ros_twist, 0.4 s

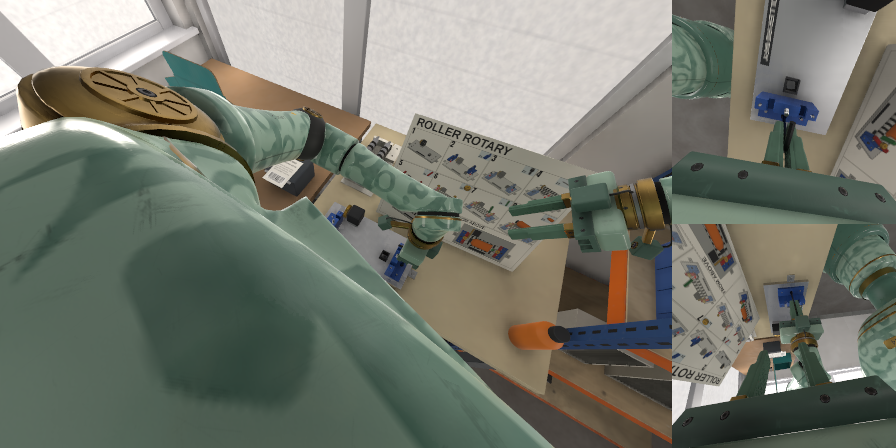R 447 -3 288, -33 57 -75, -87 -50 0, 41. L 343 96 83, -2 -2 -100, 95 32 -2, 4. Base. Head 50 62. Camera 66 49 663, 30 36 -88, 77 -64 0

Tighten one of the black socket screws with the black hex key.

right_twist: {linear: {x: 0.000, y: 0.000, z: 0.000}, angular: {x: 0.00, y: 0.00, z: 0.00}}
right_gripper: {position: 0.041}
left_twist: {linear: {x: -0.001, y: -0.004, z: -0.003}, angular: {x: -0.04, y: -0.02, z: -2.11}}
left_gripper: {position: 0.000}
cmd_vel: {linear: {x: 0.000, y: 0.000}, angular: {z: 0.000}}
head: {pan: 0.00, tilt: 0.00}
